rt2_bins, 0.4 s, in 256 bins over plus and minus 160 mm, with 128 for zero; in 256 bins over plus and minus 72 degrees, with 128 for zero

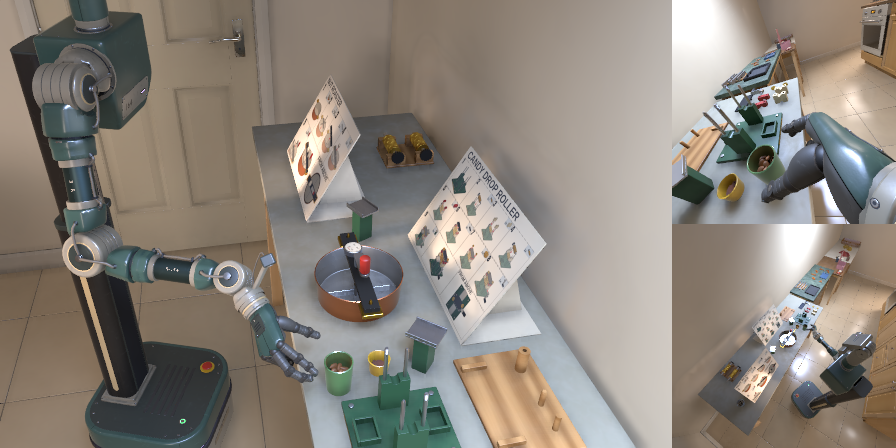R 604 -386 95, 82 9 -56, 11 -99 0, 91, tips 15 -7 125, 23 98 127, 6 100 126, -10 41 66, -22 39 60. Base. Camera 812 -1260 1048, -15 80 -58, 98 18 0

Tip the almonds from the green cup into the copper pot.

0 142 130 114 129 129 128 54 128 136 128 127 120 129 128 122 128 128 128 128 128 128 128 128 128 128
